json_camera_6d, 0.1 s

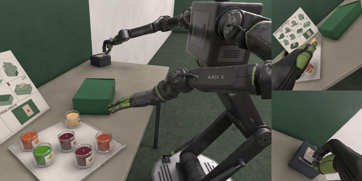R -222 -281 1485, -30 74 60, -72 -59 37, 0, tips 15 41 124, 24 54 125, 6 53 125, -10 40 61, -21 40 55. L 6 100 700, -18 86 47, 93 31 -21, 30, tips 55 -104 75, 27 -144 97, 4 -154 102, -17 -141 102, -40 -122 85. Base. Camera 1257, 2 -91 -42
{"right": {"position": [-0.222, -0.281, 1.485], "rotation": [-0.627, 0.318, -0.711, -0.717, -0.592, 0.368], "gripper": 0.000, "thumb": [0.015, 0.041, 0.124], "index": [0.024, 0.054, 0.125], "middle": [0.006, 0.053, 0.125], "ring": [-0.010, 0.040, 0.061], "little": [-0.021, 0.040, 0.055]}, "left": {"position": [0.006, 0.100, 0.700], "rotation": [0.323, -0.398, 0.859, 0.929, 0.308, -0.207], "gripper": 0.030, "thumb": [0.055, -0.104, 0.075], "index": [0.027, -0.144, 0.097], "middle": [0.004, -0.154, 0.102], "ring": [-0.017, -0.141, 0.102], "little": [-0.040, -0.122, 0.085]}, "base": [0.000, 0.000, 0.000]}

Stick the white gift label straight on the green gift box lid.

{"right": {"position": [-0.229, -0.305, 1.482], "rotation": [-0.627, 0.318, -0.711, -0.717, -0.591, 0.369], "gripper": 0.000, "thumb": [0.016, 0.050, 0.121], "index": [0.023, 0.049, 0.123], "middle": [0.006, 0.049, 0.123], "ring": [-0.010, 0.041, 0.058], "little": [-0.021, 0.041, 0.053]}, "left": {"position": [0.006, 0.100, 0.700], "rotation": [0.323, -0.399, 0.858, 0.929, 0.308, -0.206], "gripper": 0.029, "thumb": [0.055, -0.104, 0.075], "index": [0.027, -0.144, 0.097], "middle": [0.004, -0.153, 0.103], "ring": [-0.017, -0.145, 0.098], "little": [-0.040, -0.122, 0.085]}, "base": [0.000, 0.000, 0.000]}
